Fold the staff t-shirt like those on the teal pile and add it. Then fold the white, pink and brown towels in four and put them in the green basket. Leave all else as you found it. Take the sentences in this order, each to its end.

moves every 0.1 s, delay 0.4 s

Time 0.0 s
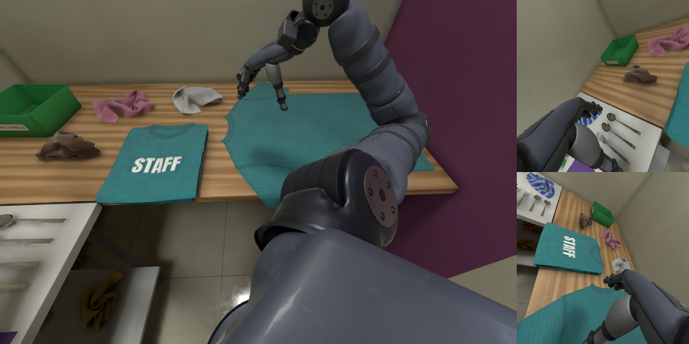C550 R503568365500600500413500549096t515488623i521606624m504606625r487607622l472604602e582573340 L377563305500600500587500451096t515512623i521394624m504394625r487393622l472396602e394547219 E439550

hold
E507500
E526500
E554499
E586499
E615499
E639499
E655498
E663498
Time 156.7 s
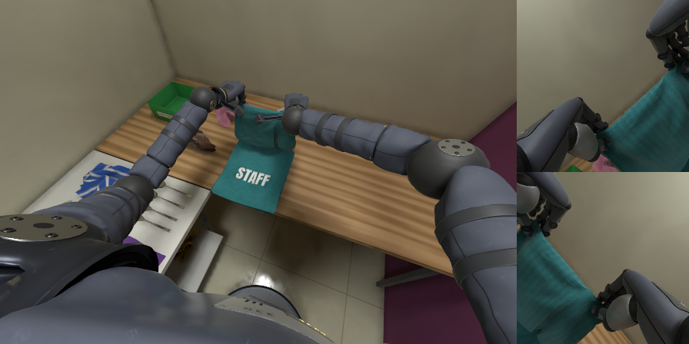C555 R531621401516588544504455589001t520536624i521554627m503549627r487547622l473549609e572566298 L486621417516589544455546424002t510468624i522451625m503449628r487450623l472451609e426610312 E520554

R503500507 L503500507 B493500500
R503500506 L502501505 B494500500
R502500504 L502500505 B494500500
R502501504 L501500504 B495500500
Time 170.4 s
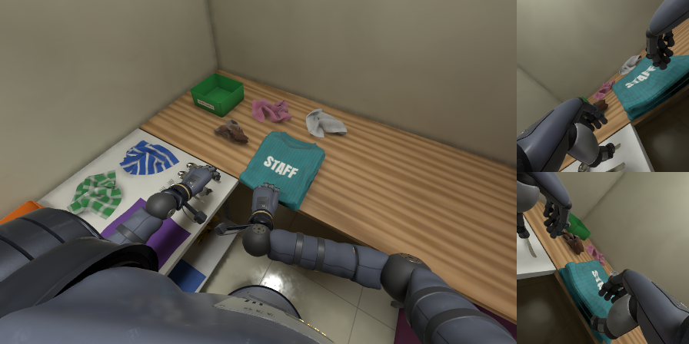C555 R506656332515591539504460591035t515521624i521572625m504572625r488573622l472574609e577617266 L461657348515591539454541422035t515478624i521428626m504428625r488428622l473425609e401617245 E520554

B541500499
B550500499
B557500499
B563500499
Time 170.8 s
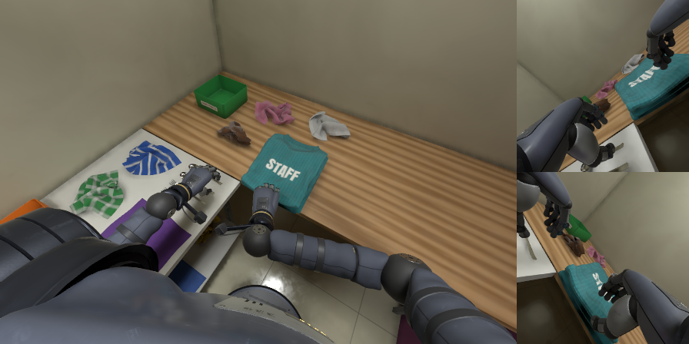C554 R506656332515590540504459591035t515521624i521572625m504572625r488573622l472574609e575617267 L461656349515591540454542422035t515478624i521428626m504428625r488428622l473425609e399617244 E520554

B566500499
B567500499
B565500499
B561500499
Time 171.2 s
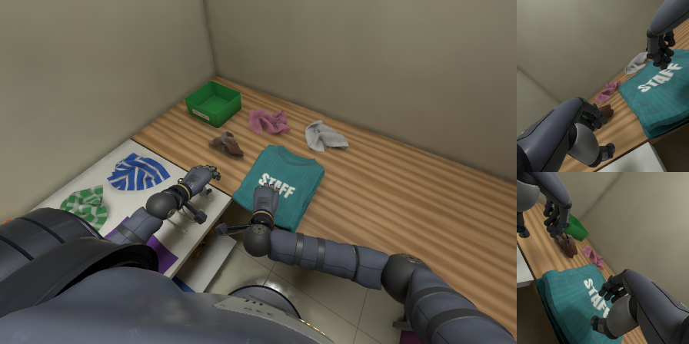C555 R506656332515591539504460591035t515521624i521572625m504572625r488573622l472574609e576617267 L461656349514591540454542422035t515478624i521428626m504428625r488428622l473425609e400617244 E520554

B555500499
B548500499
B539500500
B528500500
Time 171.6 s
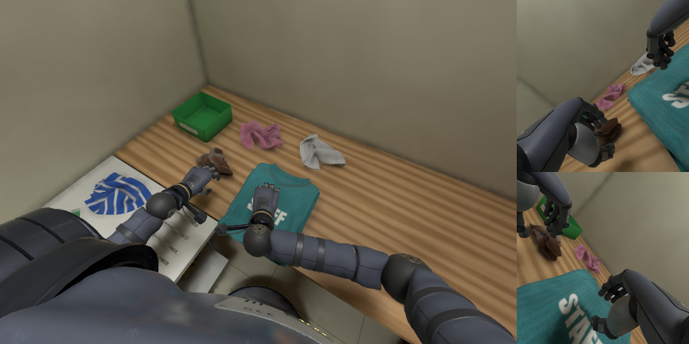C555 R506657331515591539504460592035t515521624i521572625m504572625r488573622l472574609e575617266 L461657348514591539454541421035t515478624i521428626m504428625r488428622l473425609e400617243 E520554

B516500500
hold
hold
hold
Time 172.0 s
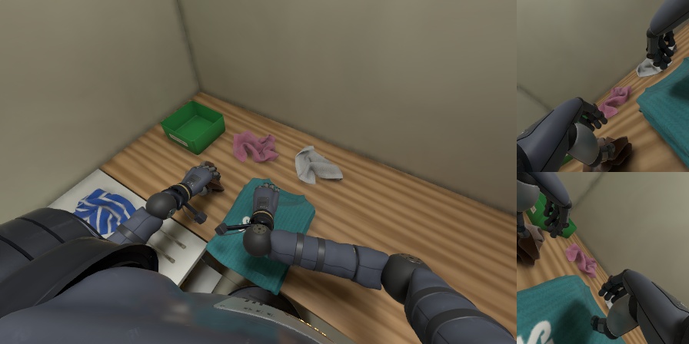C555 R506657331515591539504460592035t515521624i521572625m504572625r488573622l472574609e575617265 L460657348514591539454541421035t515478624i521428626m504428625r488428622l473425609e399617241 E520554

hold
hold
hold
hold
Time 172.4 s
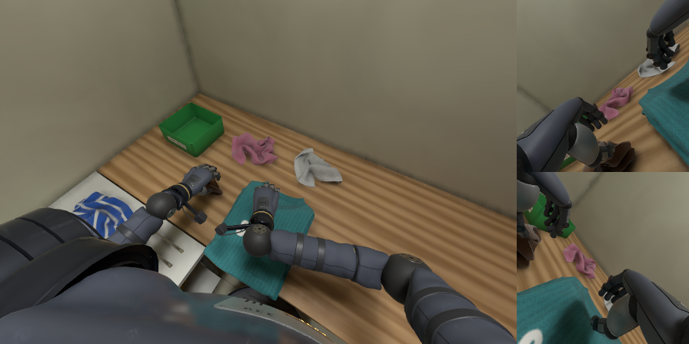C555 R506656332515591539504460591035t515521624i521572625m504572625r488573622l472574609e576617268 L461656349514591540454542422035t515478624i521428626m504428625r488428622l473425609e400617244 E520554

hold
R509500505499500501500t500501500i500501500r500497500l500498500
R519500513497500502500t501509498i500497499m500497499
R526501518495500503500t500503500i500498500m500497500
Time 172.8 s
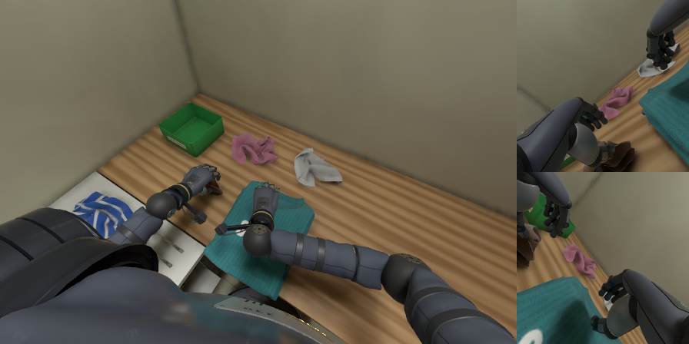C555 R506657331515591539504460591035t515521624i521572625m504572625r488573622l472574609e576617267 L461657348514591539454541422035t515478624i521428626m504428625r488428622l473425609e400617243 E520554

R529501520495501503500t501509499i500497500m500497500
R532500521494501503500t502518496i500491499m500495499e523487504
R533500523493500504500t500501500i500500501m500499500e524484504
R535500525493500504500t499492501i500501500m500501500e523484503
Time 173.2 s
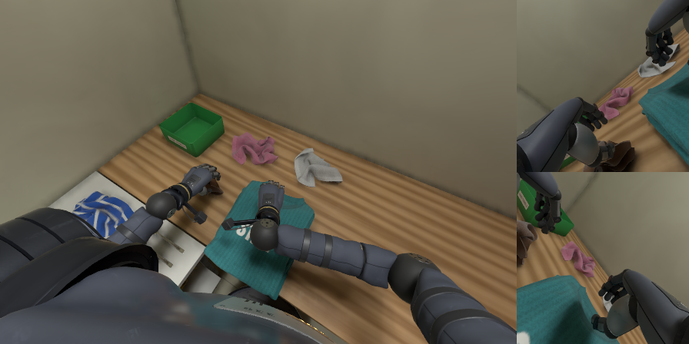C555 R512657336513593535505464593028t515527623i521570624m504570625r488570622l472572609e581615267 L461657348514591539454541422035t515478624i521428626m504428625r488428622l473425609e400617243 E520554

R536501525493501504500i500504501e520484503
R536502525492501505500e518484504
R534502524492501505500e515484504
R532503523493501504500e511486505
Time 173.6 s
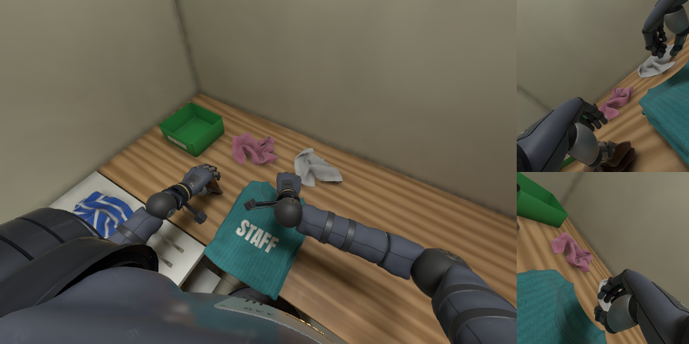C555 R526657345508596526507473596021t516531623i521568625m504568625r488570622l472572609e591609268 L461656348514591539454541422035t515478624i521428626m504428625r488428622l473425609e400617244 E520554

R530504522494500502500
R527509520494500501500
R525512519495500501500
R522516517495500501500
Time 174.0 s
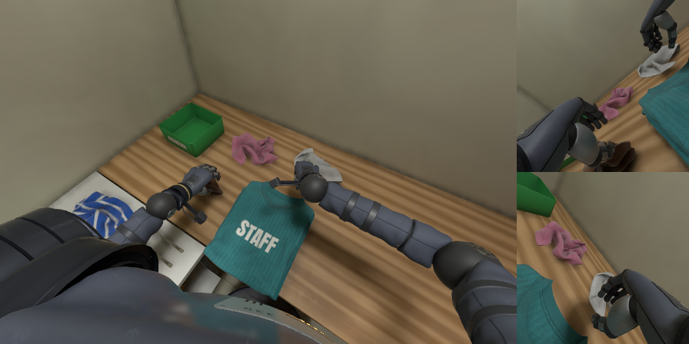C555 R539658354503599516510484598029t515525624i521569625m504569625r488570622l472572609e596604269 L461657348514591539454541422035t515478624i521428626m504428625r488428622l473425609e400617243 E520554

R520517515496500500500
R516517512496500500500
R514516510497500500500
R511515508498500500500
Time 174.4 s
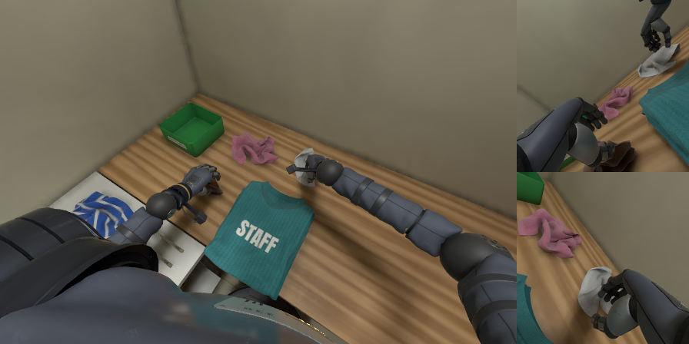C555 R552663363500600506510494599029t515524624i521569625m504569625r488570622l472572609e597599273 L461657348514591539454541422035t515478624i521428626m504428625r488428622l473425609e400617243 E520554

R508512506498500500500
R504507503
R501502502
hold
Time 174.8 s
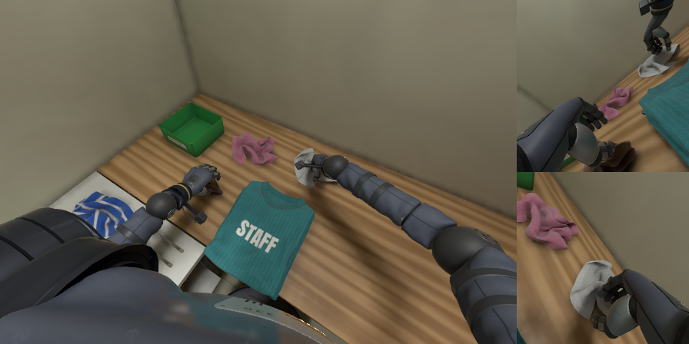C555 R558670368500600501510499599029t515524624i521569625m504569625r488570622l472572609e594599275 L461657348514591539454541422035t515478624i521428626m504428625r488428622l473425609e400617243 E520554

hold
R499505497500502500500r500499500l500499500
R497509495500504500500t501505500i500497500m500499500
R495513494500505500500t501500500i501500500m500501500l500499500
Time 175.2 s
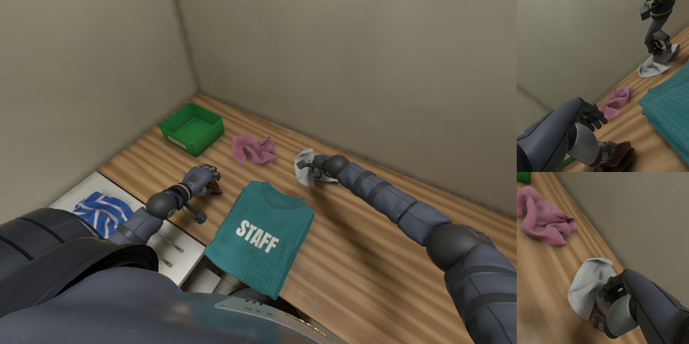C555 R559671369500600500510500599029t515524624i521569625m504569625r488570622l472572609e593599276 L461657348514591539454541422035t515478624i521428626m504428625r488428622l473425609e400617243 E520554

R495514495500506500500t501505499i500497499m500499500e493506500
R497515496500506500500t500498500i500501500
R497515499500506500500m500499500
R499515501500504500500
R501512504500502500500
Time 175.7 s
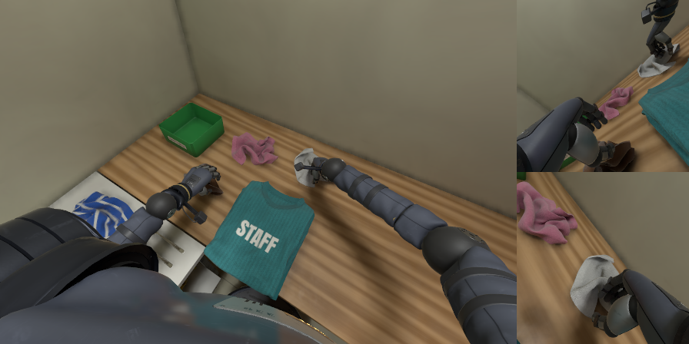C555 R557675367500600500516500599027t515526624i521568625m504569625r488569622l472571609e591602275 L461657348514591539454541422035t515478624i521428626m504428625r488428622l473425609e400617243 E520554

R502509506500501500500
R502507506500501500500
hold
R500502501
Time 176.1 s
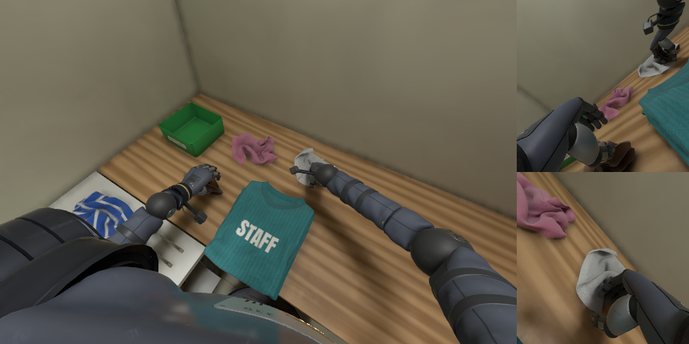C555 R557681367500600500523500597028t515525624i521568625m504568625r488569622l472571609e586604276 L461656348514591539454541422035t515478624i521428626m504428625r488428622l473425609e400617243 E520554

hold
hold
hold
R500502500
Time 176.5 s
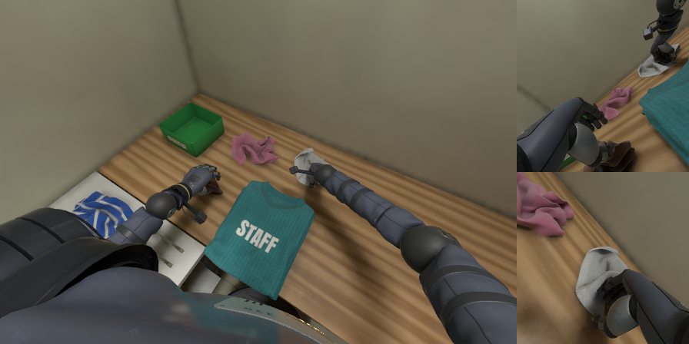C555 R557684369500600500524500597028t515525624i521569625m504568625r488569622l472571609e583604277 L461656348514591539454541422035t515478624i521428626m504428625r488428622l473425609e400617243 E520554

R500505500
R500507500
R500506500
R500505499
hold
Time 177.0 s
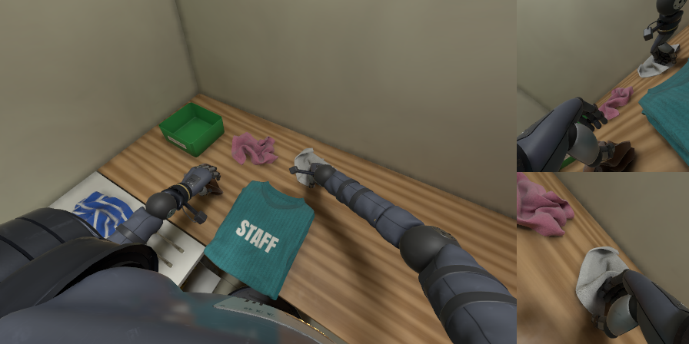C555 R557684369500600500524500597028t515525624i521569625m504568625r488569622l472571609e583604277 L461656348514591539454541422035t515478624i521428626m504428625r488428622l473425609e400617243 E520554

hold
Rm500501501
hold
R500505499
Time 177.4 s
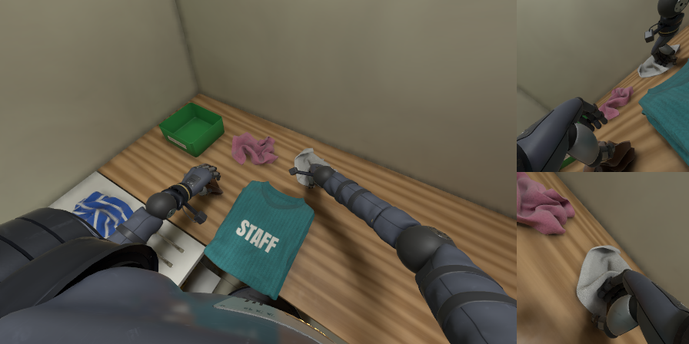C555 R557686369500600501524499597028t515525624i521568625m504568625r488569622l472571609e582605278 L461656349514591539454541422035t515478624i521428626m504428625r488428622l473425609e400617244 E520554

hold
Rm500502501
Ri501501501
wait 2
R500505499t500504500i500495500m500496500r500495500l500495500
R500505500i500494500m500495500
R500505500i500494500m500495500r500495500l500495500
R501505499t500503500i500494499m500495500r500495500l500495500
R501505499t500503500i500494499m500495500r500495500l500495500
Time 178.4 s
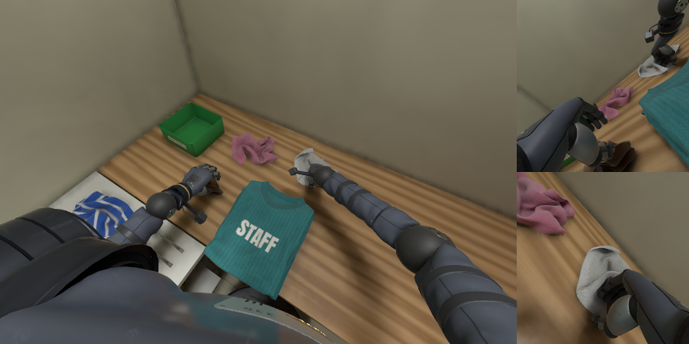C555 R557685369500600501524499597027t515525624i521567626m504567625r488568622l472571609e582605278 L461656349514591540454541422035t515478624i521428626m504428625r488428622l473425609e400617244 E520554

R501505499t500503500i500494499m500495500r500495500l500495500
R501505500t500503500i500496500m500496500r500495500l500495500
Rt500503500i500496500m500496500r500495500l500495500
R500505500t500504500m500496500r500494500l500495500
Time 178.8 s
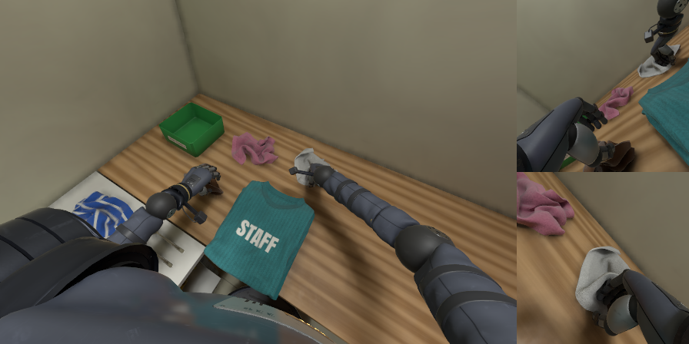C555 R557685370500600501524499597016t515530624i521561625m504561625r488562622l472564609e581605278 L461656349514591539454541422035t515478624i521428626m504428625r488428622l473425609e400617244 E520554

Rt499504500i500496500m500496500r500494500l500495500
R500505499t499504500i500496500m500496500r500494500l501495500
Rt500505500m500496500r500494500l501495500
Rt500506500i500495500m500496500l500495500
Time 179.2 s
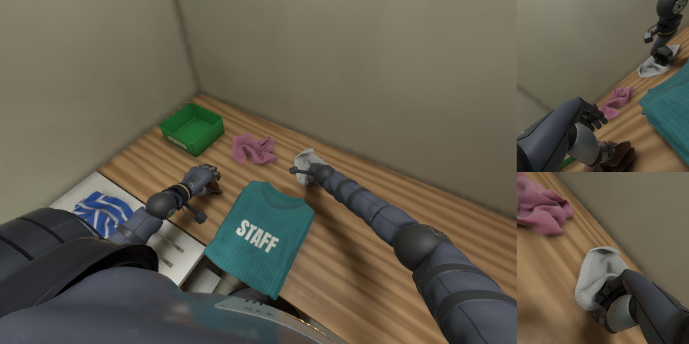C555 R558686371500600501524499597006t516533624i521555625m504555625r488555622l472557609e580604279 L461656349514591539454541422035t515478624i521428626m504428625r488428622l473425609e400617244 E520554

R501506498t500503499i501500500m500495500l500496500
R501506498t500504499i500499500m500497500
Rt501521493i499490496m501495497
Rt504536485i498484492m501492495
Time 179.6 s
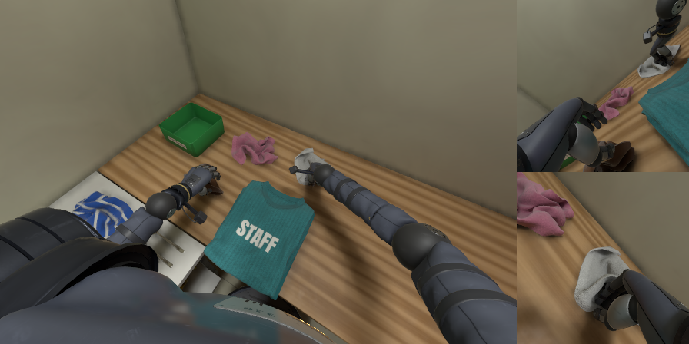C555 R558685371500600501524499597003t515534625i521553626m504552625r488547622l472551609e580604279 L461656349514591539454541422035t515478624i521428626m504428625r488428622l473425609e400617244 E520554

Rt506546476i498479489m501489494
hold
hold
hold
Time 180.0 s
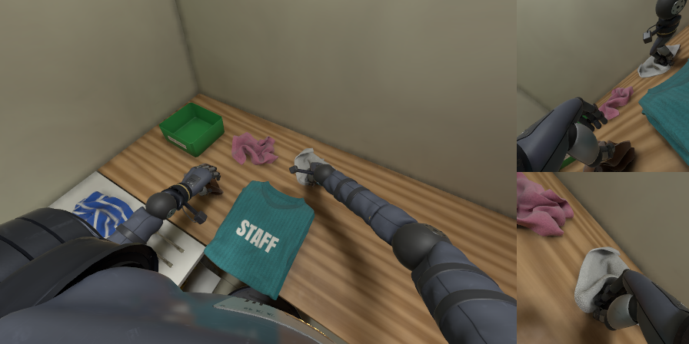C555 R558685371500600501524499597001t515534625i521550626m504550625r488547622l472549609e580604279 L461656349514591539454541422035t515478624i521428626m504428625r488428622l473425609e400617244 E520554

R502498500i498476488
R503493499
R504487499
R504480499499501500500
R504472499
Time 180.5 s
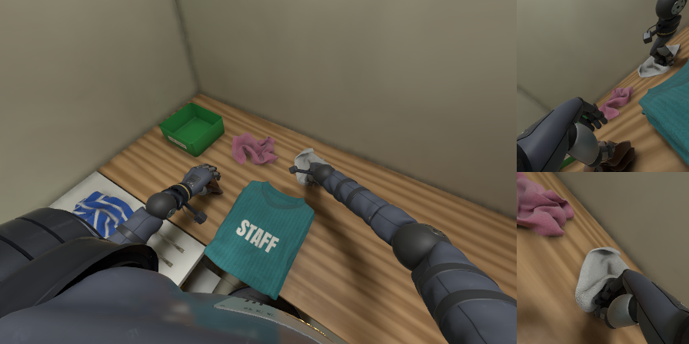C555 R557685371500600500524500597000t515536625i521552626m502551625r488547622l472549609e581604279 L461656349514591539454542422035t515478624i521428626m504428625r488428622l473425609e400617244 E520554

R504468499
R506466499500501500500m503489494
R508464499e520485500
R508463498499502500500e519483500
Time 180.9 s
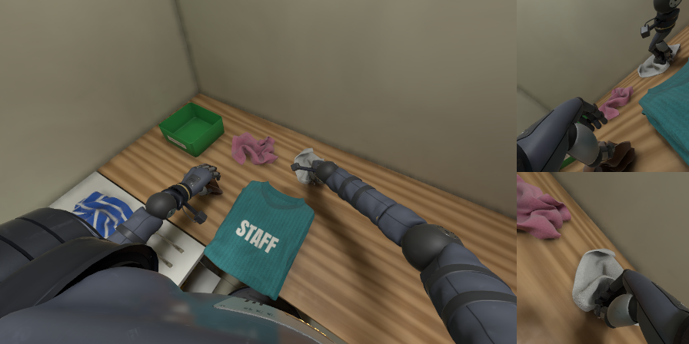C555 R559678370500600499525501597000t516538625i521553626m502549625r488546622l472549609e586602278 L461656348514591539454541422035t515478624i521428626m504428625r488428622l473425609e400617243 E520554

R507464497e517485500
R506469497500501500500e514488499
R506475498
R504486499
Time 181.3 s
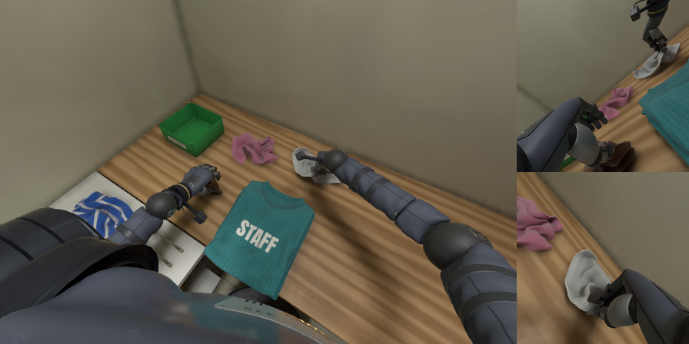C555 R562663370500600500526500597000t517538625i521553626m504550626r488546622l472549609e595596277 L461656348514591539454541422035t515478624i521428626m504428625r488428622l473425609e400617243 E520554

hold
hold
hold
hold
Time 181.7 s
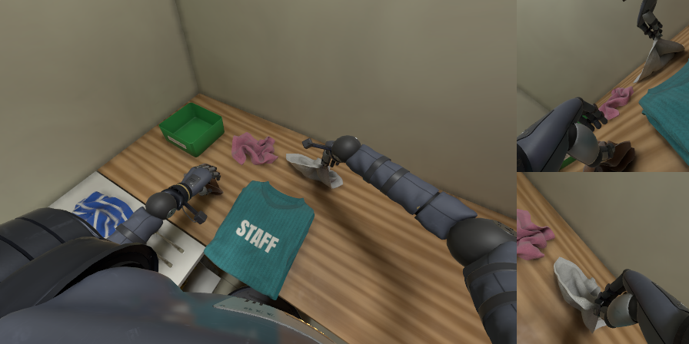C555 R564650369500600500527500596000t517538625i521553626m505550626r488546622l472549609e600592276 L461657348514591539454541422035t515478624i521428626m504428625r488428622l473425609e400617244 E520554

hold
R500492500500501500500
R501484499
R502477499501501500500
R503474498502501499500
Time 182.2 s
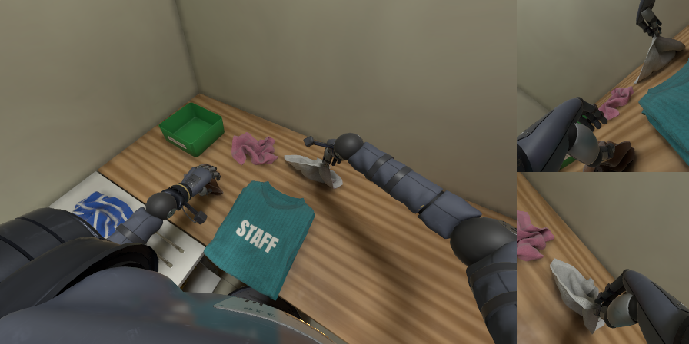C555 R564650369500600499527500596000t517538625i521553626m505550626r488546622l472549609e600592276 L461657348514591539454541422035t515478624i521428626m504428625r488428622l473425609e400617243 E520554

R503470497502501499500
R503467497502501500500
R504464497502501500500e511483501
R504462496502501499500
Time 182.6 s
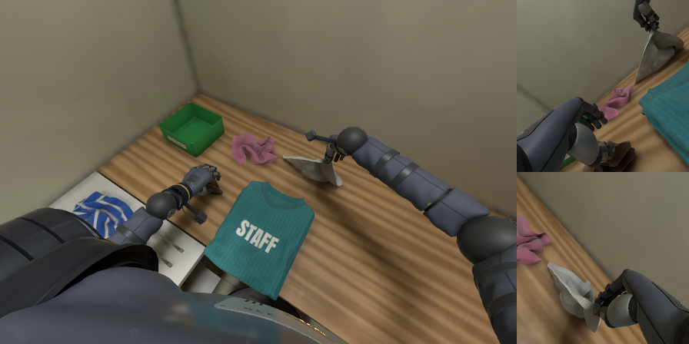C555 R565641368501600501529499596000t517538625i521553626m505550626r488546622l472549609e602589276 L461657348514591539454541422035t515478624i521428626m504428625r488428622l473425609e400617243 E520554

R504460496502501499500
R503458495502501499500
R504458495502502499500
R505457495503502499500
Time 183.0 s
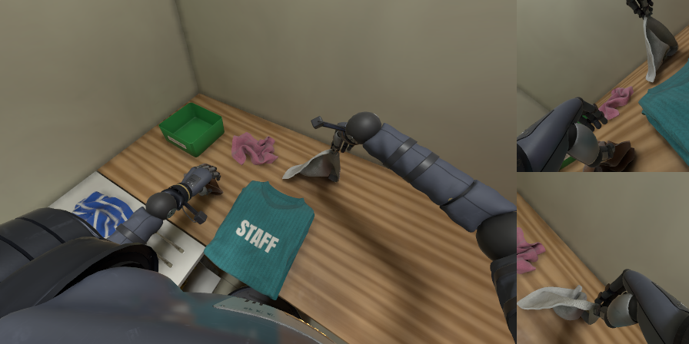C555 R567626367502600504530495595000t517538625i521553626m505550626r488546622l472549609e607583276 L461656348514591539454541422035t515478624i521428626m504428625r488428622l473425609e400617243 E520554

R504457493504501499500e509481499
R503459491504501499500e509481498
R502460490505501498500e508483498
R500462488505501498500e507484498
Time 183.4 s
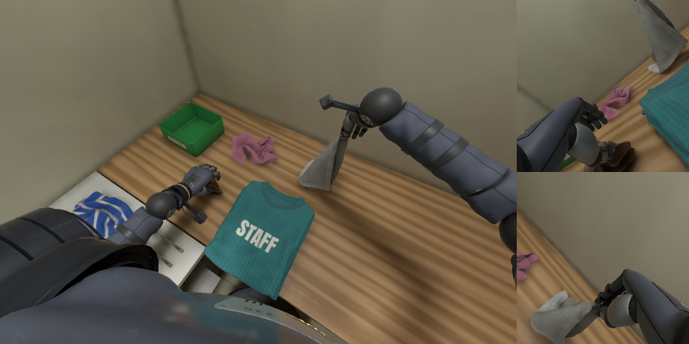C555 R568607365503600508533491594000t517538625i521553626m505550626r488546622l472549609e610576276 L461656348514591539454541422035t515478624i521428626m504428625r488428622l473425609e400617243 E520554

R500464487505501498500
R500467488504501499500
R500471489504501499500
R500474489503501499500
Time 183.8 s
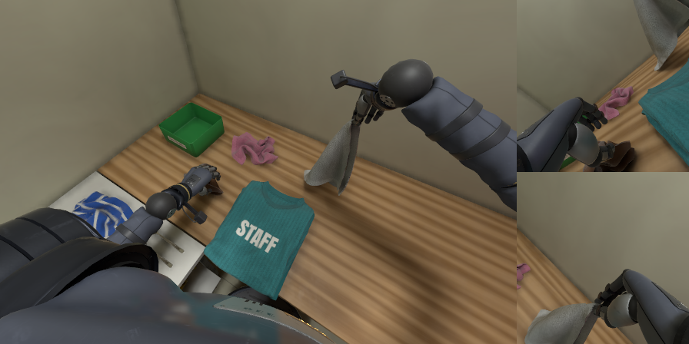C555 R569590361506599516533483593000t517538625i521553626m505550626r488546622l472549609e614568275 L461656348514591539454541422035t515478624i521428626m504428625r488428622l473425609e400617244 E520554

R500477490503501499500
R499482492502501499500
R500489496
hold
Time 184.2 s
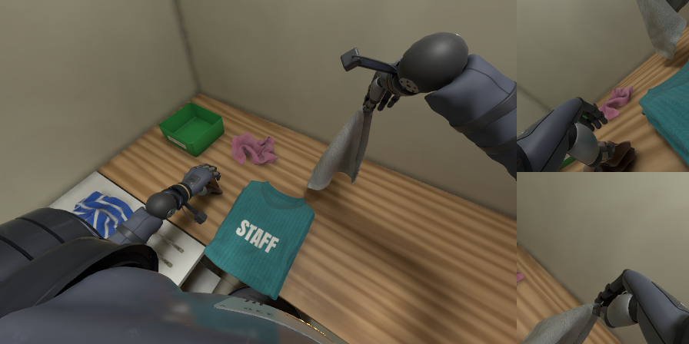C555 R569576356508597522534477591000t517538625i521553626m505550626r488546622l472549609e616564274 L461656348514591539454541422035t515478624i521428626m504428625r488428622l473425609e400617243 E520554

R500501500
hold
hold
hold
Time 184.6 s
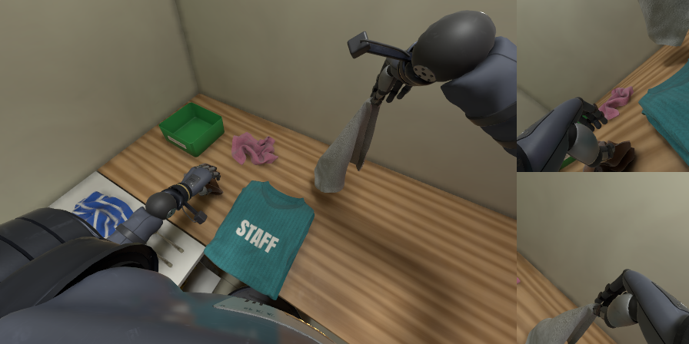C555 R569571354509597523535475590000t517538625i521553626m505551626r488546622l472549609e616561274 L461656348514591539454541422035t515478624i521428626m504428625r488428622l473425609e400617244 E520554

R500500500501500500500
hold
B500500498
B500500496
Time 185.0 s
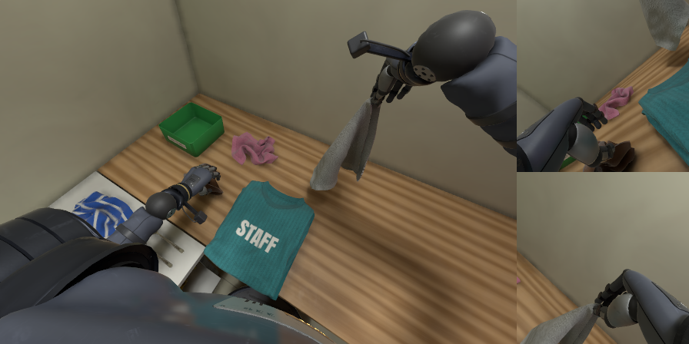C555 R569571354509597523535475590000t517538625i521553626m505551626r488546622l472549609e616561274 L461656348514591539454541422035t515478624i521428626m504428625r488428622l473425609e400617243 E520554

B500500494
B500500492
B500500491
B500500490
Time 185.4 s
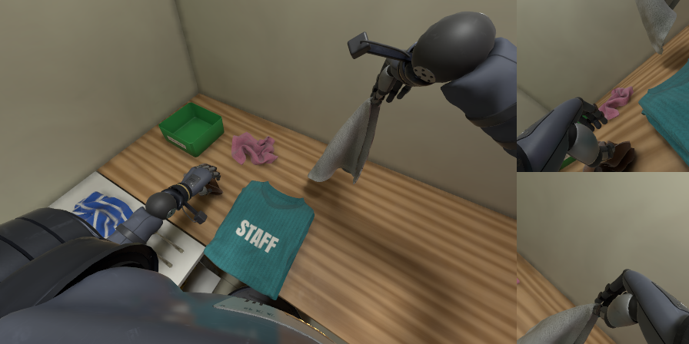C555 R569571354509597524535474590000t517538625i521553626m505551626r488546622l472549609e616562274 L461656348514591539454541422035t515478624i521428626m504428625r488428622l473425609e400617243 E520554

B500500489
B500500487
B500500485
B500500484
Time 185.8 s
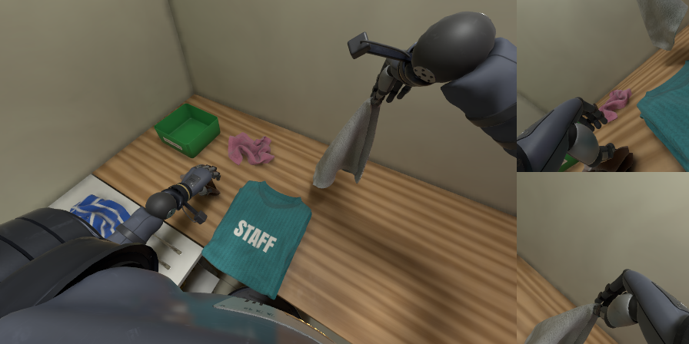C555 R569571354509597524535474590000t517538625i521553626m505551626r488546622l472549609e616562274 L461656348514591539454541422035t515478624i521428626m504428625r488428622l473425609e400617243 E520554

B500500483
B500500482
B500500481
B500500480
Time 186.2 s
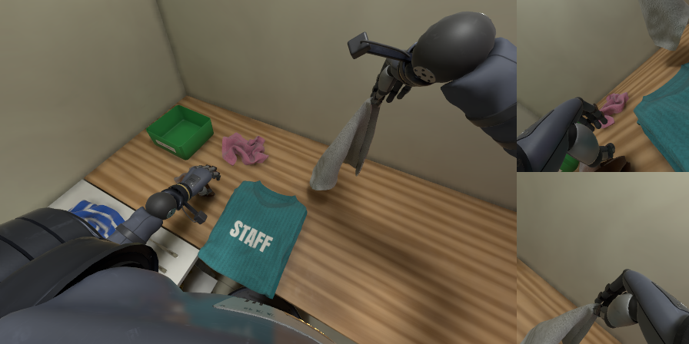C555 R569571354509597524535474590000t516538625i521553626m505551626r488546622l472549609e616562274 L461656348514591539454541422035t515478624i521428626m504428625r488428622l473425609e400617243 E520554

R500501499 B500500479
B500500478
B500500477
B500500477
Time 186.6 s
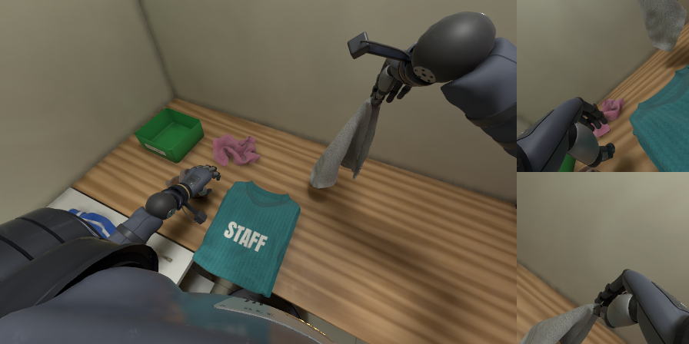C555 R569571354509597524535474590000t516538625i521553626m505551626r488546622l472549609e616562275 L461656348514591539454541422035t515478624i521428626m504428625r488428622l473425609e400617243 E520554

B500500476
B500500476
B500500475
B500500476
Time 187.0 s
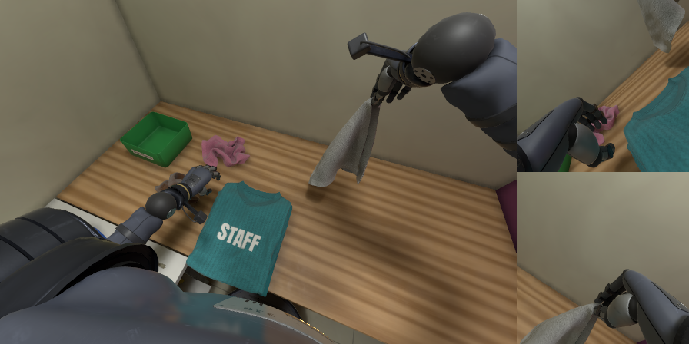C555 R569571354509597524535474590000t516538625i521553626m505551626r488546622l472549609e616562274 L461656348514591539454541422035t515478624i521428626m504428625r488428622l473425609e400617243 E520554

B500500475
B500500475
B500500475
B500500476
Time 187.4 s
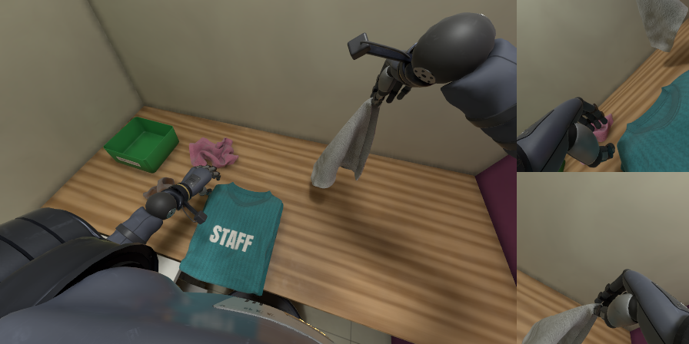C555 R569571354509597524535474590000t516538625i521553626m505551626r488546622l472549609e616562274 L461656348514591539454541422035t515478624i521428626m504428625r488428622l473425609e400617243 E520554

B500500476
B500500476
B500500476
B500500477
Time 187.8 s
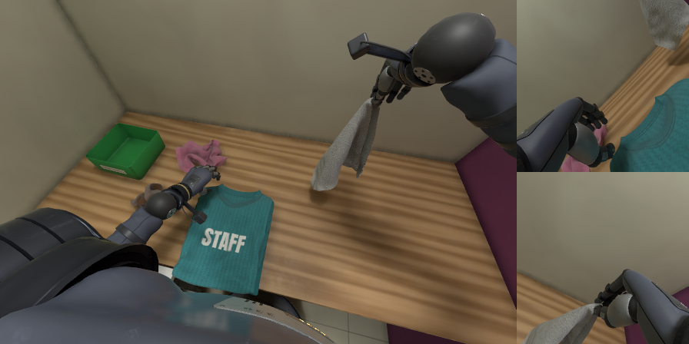C555 R569571354509597524535474590000t516538625i521553626m505551626r488546622l472549609e616562274 L461656348514591539454541422035t515478624i521428626m504428625r488428622l473425609e400617243 E520554

B500500478
B500500479
R500500500 B500500480
B500500481
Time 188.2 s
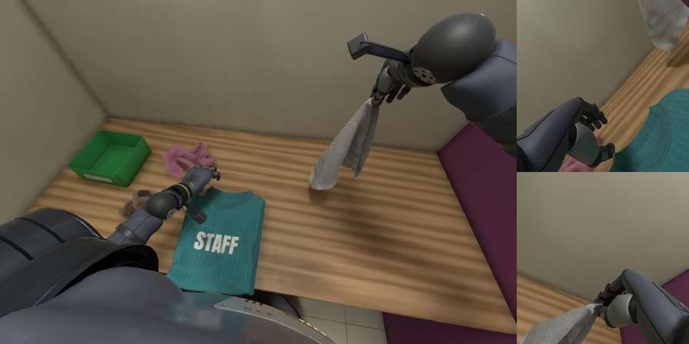C555 R569571354509597524535474590000t516538625i521553626m505551626r488546622l472549609e616562274 L461656348514591539454541422035t515478624i521428626m504428625r488428622l473425609e400617243 E520554

B500500482
B500500483
B500500484
B500500486
